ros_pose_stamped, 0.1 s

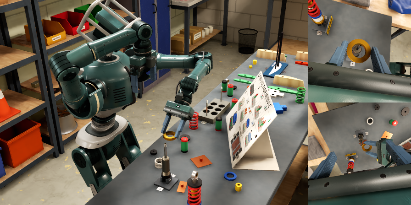R 322 -143 437, 0 0 -100, 0 100 0, 110. L 422 -125 235, -2 -71 -71, -100 2 1, 52. Base. Camera 1084 -1223 1067, -49 73 -48, 84 54 -3
right_pose: {position: {x: 0.3218, y: -0.1432, z: 0.4374}, orientation: {x: 0.000, y: -1.000, z: 0.000, w: 0.000}}
right_gripper: {position: 0.1100}
left_pose: {position: {x: 0.4223, y: -0.1247, z: 0.2355}, orientation: {x: 0.649, y: -0.657, z: 0.267, w: 0.275}}
left_gripper: {position: 0.0517}
base: {forward: 0.0000, left: 0.0000, turn_left: 0.000}

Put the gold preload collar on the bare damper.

left_pose: {position: {x: 0.4179, y: -0.1457, z: 0.2325}, orientation: {x: 0.649, y: -0.657, z: 0.268, w: 0.275}}
left_gripper: {position: 0.0459}
base: {forward: -0.0001, left: 0.0001, turn_left: 0.000}
